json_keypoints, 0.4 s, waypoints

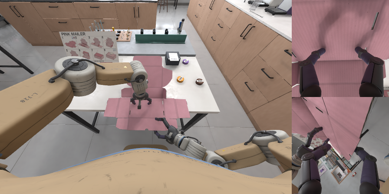R 276 -61 21, 63 61 -48, -68 14 -72, 51, tips 0 -34 146, 0 33 146. L 426 30 18, 13 -1 -99, 1 100 -1, 80, tips 0 48 146, 0 -49 146. Base. Head 0 56. Camera 89 -1 595, 56 0 -83, 0 -100 0
{"right": {"points": [200.6, -134.4, 78.5, 300.1, -65.7, 46.6, 251.8, -55.6, -4.0], "thumb": [0.0, -33.8, 146.2], "index": [0.0, 33.5, 146.4]}, "left": {"points": [409.4, 31.1, 137.0, 426.1, 80.3, 17.8, 425.0, -19.8, 18.4], "thumb": [0.0, 48.0, 145.9], "index": [0.0, -48.8, 146.1]}, "base": [0.0, 0.0, 0.000], "head": [0.002, 0.976]}

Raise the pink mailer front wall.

{"right": {"points": [227.5, -142.4, 128.8, 326.0, -80.2, 86.7, 278.6, -56.9, 55.2], "thumb": [0.0, -34.0, 146.1], "index": [0.0, 31.4, 147.1]}, "left": {"points": [407.9, 30.8, 128.8, 424.9, 81.0, 10.1, 423.9, -19.1, 9.8], "thumb": [0.0, 46.8, 146.9], "index": [0.0, -49.1, 147.0]}, "base": [0.2, 0.2, 0.000], "head": [0.002, 0.975]}
